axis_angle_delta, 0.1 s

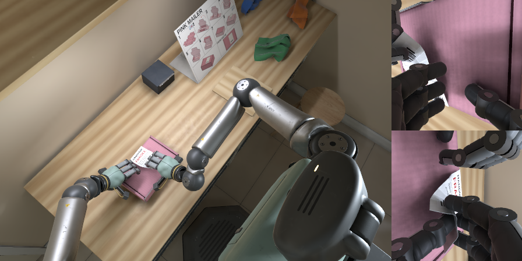R 521 17 946, 82 11 -57, 57 7 82, 0, tips 0 -10 144, 23 -3 144, 0 3 147, -23 -1 144. L 559 103 918, -5 -64 -76, 7 76 -65, 20, tips 0 18 143, 23 -20 146, 0 -20 146, -23 -20 146. Base. Camera 214 185 1999, 23 -33 -91, -75 -66 5

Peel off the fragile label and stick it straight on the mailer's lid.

right position: 1.1 0.0 1.5; rotation: 0.69 0.61 0.39 0.1; thumb: 0.0 0.6 -0.2; index: 0.0 0.1 0.1; middle: 0.0 -1.1 -0.5; ring: 0.0 0.0 0.0
left position: -0.1 -0.1 -0.3; rotation: 0.41 0.89 -0.20 0.2; gripper: 2.6; thumb: 0.0 0.6 0.2; index: 0.0 0.0 0.0; middle: 0.0 -0.1 0.0; ring: 0.0 0.0 0.0
base: 0.0 0.0 0.0
